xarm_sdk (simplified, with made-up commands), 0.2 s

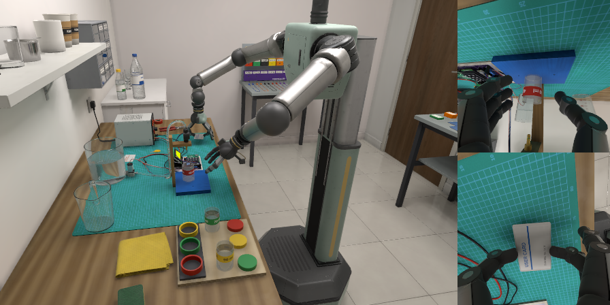R 501 -446 39, 0 0 -100, -98 17 0, 46, tips 0 -33 130, 23 77 145, 0 31 132, -23 77 145. L 492 36 95, 69 -18 -70, 24 97 -1, 69, tips 0 44 145, 23 -42 146, 0 -43 147, -23 -43 146. Base. Camera 613 1211 710, -16 -89 -42, -99 17 1
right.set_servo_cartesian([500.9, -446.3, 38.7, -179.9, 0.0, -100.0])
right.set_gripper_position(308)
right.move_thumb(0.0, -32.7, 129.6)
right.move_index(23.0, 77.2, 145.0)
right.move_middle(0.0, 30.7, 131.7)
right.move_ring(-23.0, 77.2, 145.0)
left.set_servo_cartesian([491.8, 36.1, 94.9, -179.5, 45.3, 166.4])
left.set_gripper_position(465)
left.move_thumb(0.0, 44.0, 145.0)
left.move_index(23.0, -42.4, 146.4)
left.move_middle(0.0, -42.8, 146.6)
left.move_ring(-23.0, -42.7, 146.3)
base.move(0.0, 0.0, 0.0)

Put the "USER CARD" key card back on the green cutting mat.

right.set_servo_cartesian([489.7, -486.5, 33.6, -179.7, -0.4, -98.1])
right.set_gripper_position(207)
right.move_thumb(0.0, -26.4, 127.4)
right.move_index(23.0, 77.3, 144.9)
right.move_middle(0.0, 18.5, 127.2)
right.move_ring(-23.0, 77.8, 144.9)
left.set_servo_cartesian([491.7, 36.3, 94.9, -179.4, 45.3, 166.5])
left.set_gripper_position(467)
left.move_thumb(0.0, 44.1, 145.0)
left.move_index(23.0, -41.9, 146.3)
left.move_middle(0.0, -43.2, 147.0)
left.move_ring(-23.0, -42.5, 146.3)
base.move(0.0, 0.1, 0.0)
